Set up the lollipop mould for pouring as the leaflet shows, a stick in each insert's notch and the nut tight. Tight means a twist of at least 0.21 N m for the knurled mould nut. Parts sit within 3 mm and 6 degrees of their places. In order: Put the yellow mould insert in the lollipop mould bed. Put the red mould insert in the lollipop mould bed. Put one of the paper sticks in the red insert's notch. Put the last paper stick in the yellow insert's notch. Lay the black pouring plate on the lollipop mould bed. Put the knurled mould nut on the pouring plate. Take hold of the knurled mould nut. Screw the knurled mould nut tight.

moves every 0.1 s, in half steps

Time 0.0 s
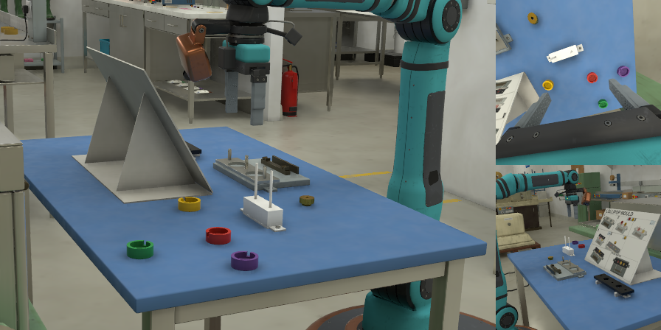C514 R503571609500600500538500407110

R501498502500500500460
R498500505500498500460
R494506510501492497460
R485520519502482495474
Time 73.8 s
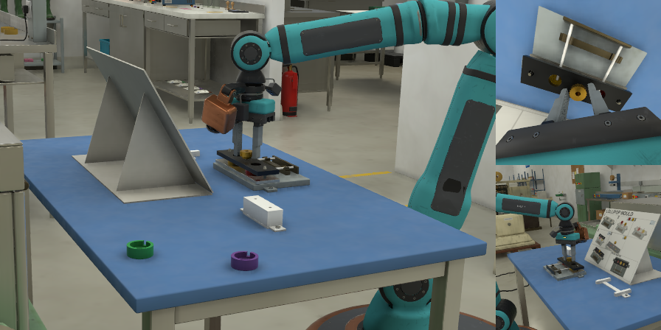C514 R505610700500600500591500459036

R500498500500356500500
R502498499500356500500
R502498499499356498500
R503498501499358498500
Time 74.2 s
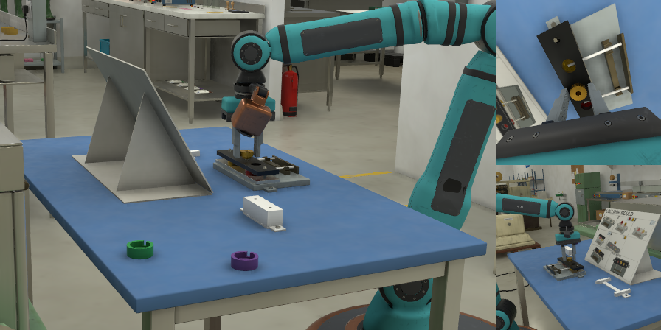C514 R505610700500600500591500540036

R501498502499358498500
R501498502500358500500
R503498501500364500500
R503498501500402500500
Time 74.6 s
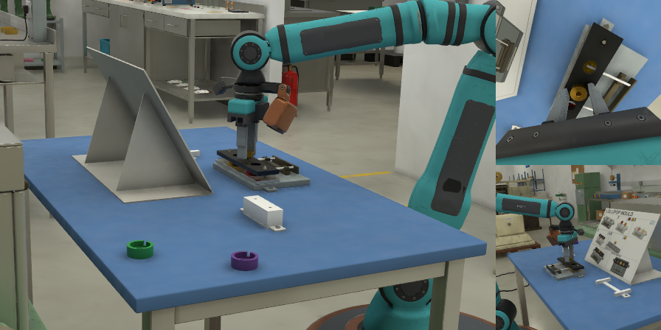C514 R505610700500600500534500594036

hold
hold
hold
hold
hold
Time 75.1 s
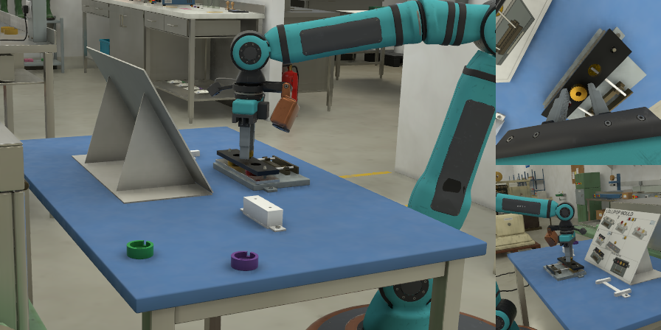C514 R505610700500600500521500598036

R502498499500546500484
R502498499500592500500
R500498500500628500500
R502498499500640500500
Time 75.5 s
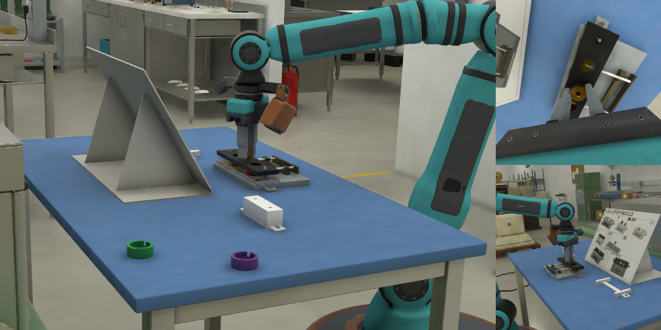C514 R505610700500600500557500582027

R502498499500642500500
R502498499500644500500
R502500499500644500490
R502500499501644502500
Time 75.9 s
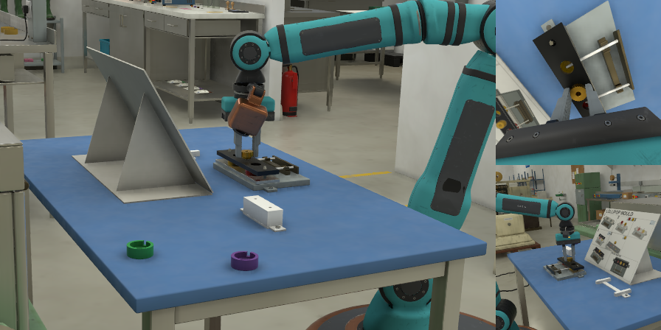C514 R505610700500600500599500513027

R502500499501642502500
R502500499500642500500
R502500499500644500500
R502500499500644500500
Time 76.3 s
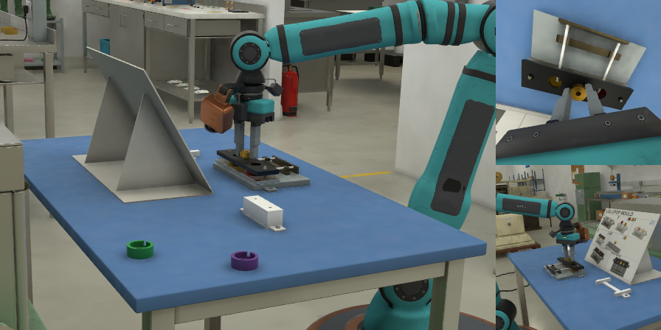C514 R505610700500600500577500436027

R502500499500644500500
R502500499500644500500
R502500499500644500500
R502500499500644500500
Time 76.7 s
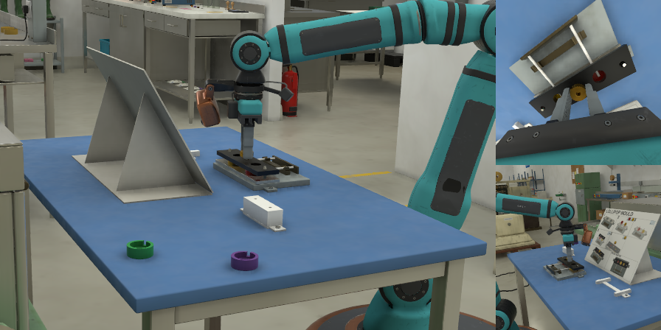C514 R505610700500600500504500400027

R502500499500644500500
R502500499500644500500
R502500499500644500500
R502500499500642500500
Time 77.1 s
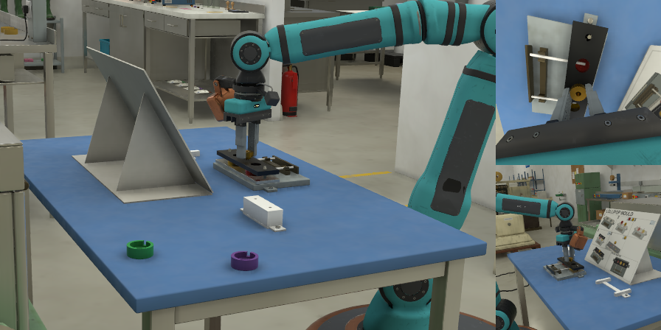C514 R505610700500600500428500430027

R502500499500642500500
R502500499500644500500
R502500499500644500500
R502500499500644500500
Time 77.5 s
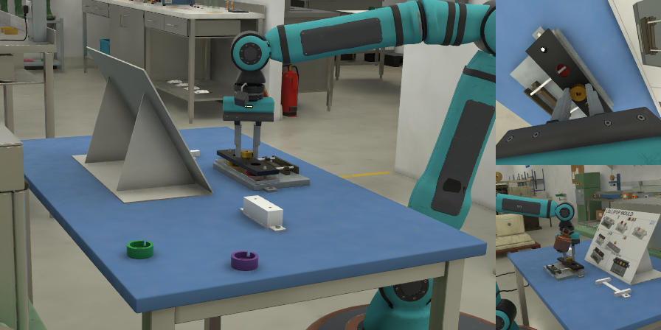C514 R505610701500600500400500506027

R502500499500644500500
R502500499500644500500
R502500499500644500500
R502500499500636500500
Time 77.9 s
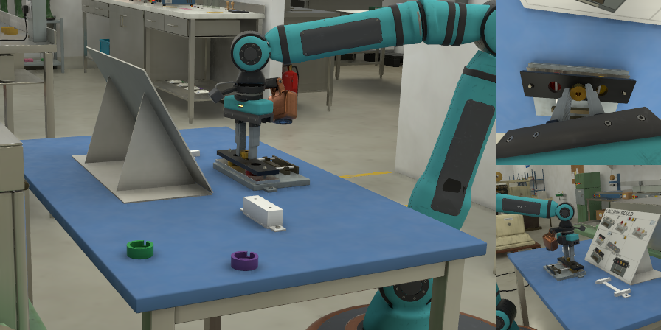C514 R505610700500600500437500578027

R502500499500596500500
R502500499500552500500
hold
hold
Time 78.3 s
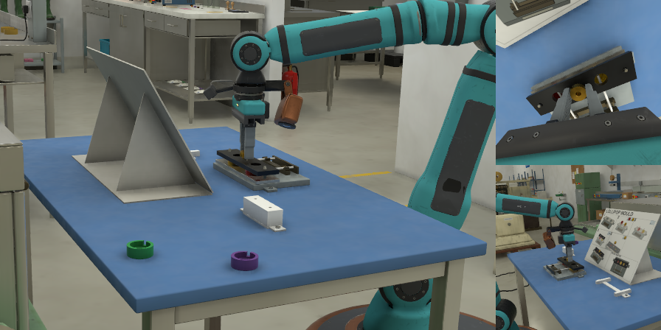C514 R505610700500600500475500597027

hold
hold
R502500499500454500510
R502500499500406500509
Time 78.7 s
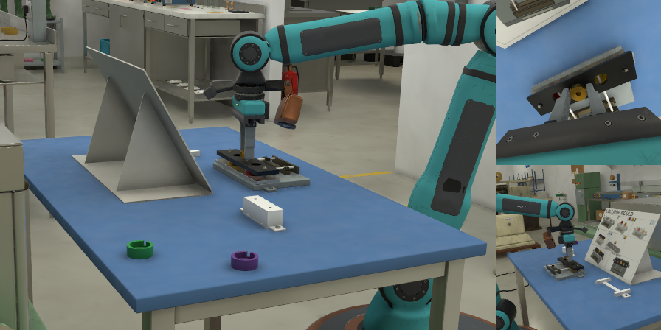C514 R505610700500600500470500596037

R502498499500372500500
R501498502500360500500
R501498502500358500500
R503498501500356500500
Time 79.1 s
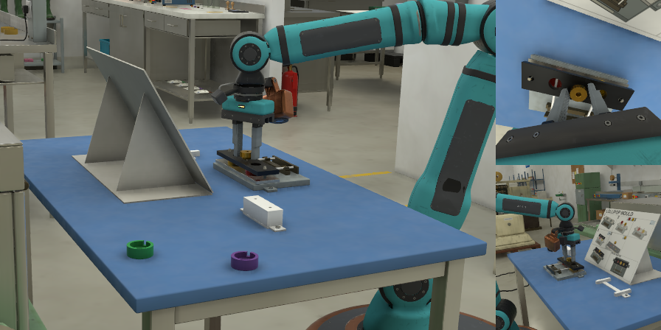C514 R505611700500600500412500548036

R503498501500356500500
R503496501500356500500
R502498499500356500500
R502498499500358500500
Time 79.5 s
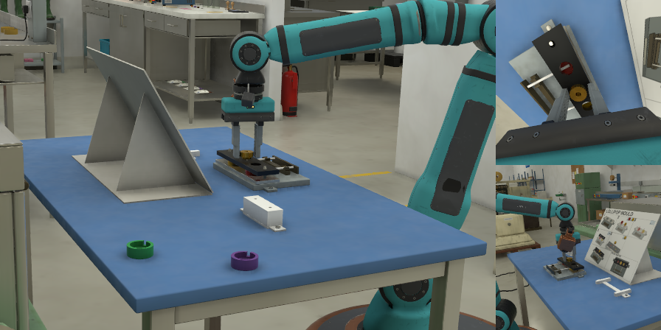C514 R505610700501600500406501467036

R503498501498358501500
R503498501498358501500
R503498501498356501500
R503498501500356500500
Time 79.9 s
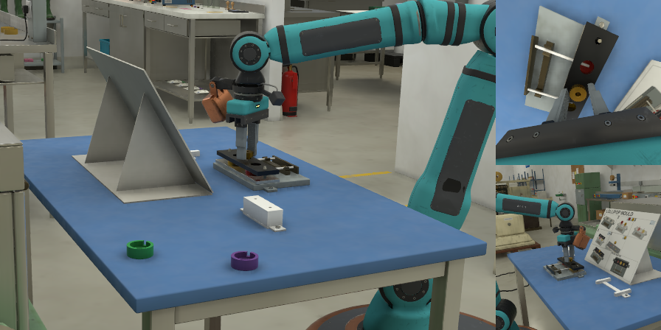C514 R505610700501600500451500413036

R501498502500356500500
R501498502500356500500
R500498500498356501500
R502498499498358501500
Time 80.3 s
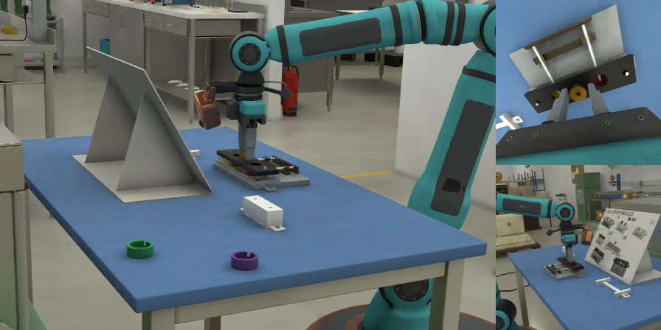C514 R505610700501600500532500405036

R503498501498358501500
R503498501500358500500
R501498502500356500500
R500498500500356500500
